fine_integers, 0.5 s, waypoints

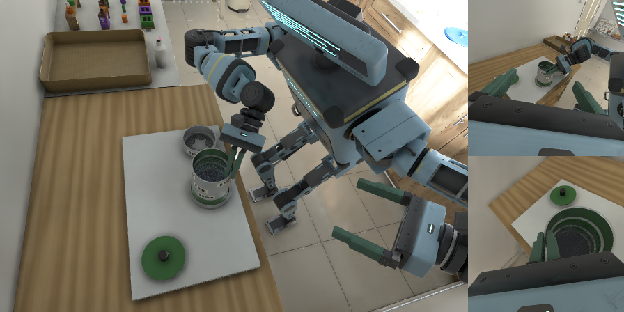R 486 149 159, 54 55 -63, 71 -71 -1, 5. L 388 388 365, 47 -82 -32, -88 -48 -5, 110. Camera 700 451 771, -33 -47 -82, -90 42 13
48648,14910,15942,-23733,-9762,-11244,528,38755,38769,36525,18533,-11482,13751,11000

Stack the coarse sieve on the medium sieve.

48649,14909,15742,-23696,-9718,-11300,3029,40573,37931,37025,18533,-11484,13758,7000
